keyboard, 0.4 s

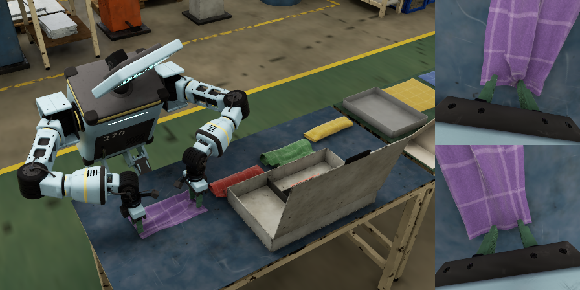R -306 1249 1154, 3 100 2, 53 0 -85, 43. L -96 1249 1284, -3 100 -1, -51 0 86, 43. Base. Camera 1272, -1 61 80, 100 1 0

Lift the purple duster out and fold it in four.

R> r31 L> r31
